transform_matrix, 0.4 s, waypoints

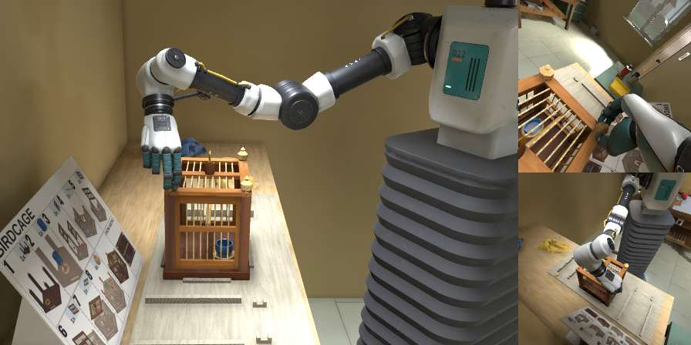R 599 -289 243, 0 0 -100, 32 95 0, 16, tips 15 32 124, 24 63 125, 6 63 125, -10 40 63, -21 40 56. Base. Camera 999 589 621, -55 -76 -34, -82 57 5
matrix: -0.949 0.316 0.001 0.599 0.316 0.949 0.003 -0.289 0.000 0.003 -1.000 0.243; gripper: 0.016; thumb: 0.015 0.032 0.124; index: 0.024 0.063 0.125; middle: 0.006 0.063 0.125; ring: -0.010 0.040 0.063; little: -0.021 0.040 0.056
base: 0.000 0.000 0.000

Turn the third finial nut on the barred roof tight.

matrix: -0.842 0.539 0.000 0.599 0.539 0.842 -0.001 -0.288 -0.001 -0.001 -1.000 0.242; gripper: 0.001; thumb: 0.018 0.060 0.111; index: 0.022 0.049 0.120; middle: 0.005 0.049 0.118; ring: -0.010 0.040 0.059; little: -0.021 0.040 0.052
